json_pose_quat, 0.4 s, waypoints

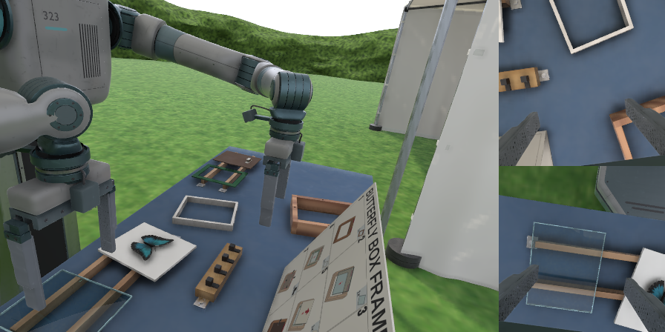R 416 -316 73, 0 0 -100, 0 100 0, 128. L 657 5 95, 0 0 -100, -1 100 0, 128. Base. Camera 769 -613 434, -26 89 -37, 94 32 10
{"right": {"position": [0.416, -0.316, 0.073], "rotation": [0.001, 0.000, -1.000, -0.001], "gripper": 0.128}, "left": {"position": [0.657, 0.005, 0.095], "rotation": [0.001, 0.003, -1.000, -0.001], "gripper": 0.128}, "base": [0.000, 0.000, 0.000]}

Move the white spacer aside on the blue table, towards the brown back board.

{"left": {"position": [0.579, 0.020, 0.087], "rotation": [0.000, 0.067, -0.998, -0.002], "gripper": 0.063}, "base": [0.000, 0.000, -0.001]}
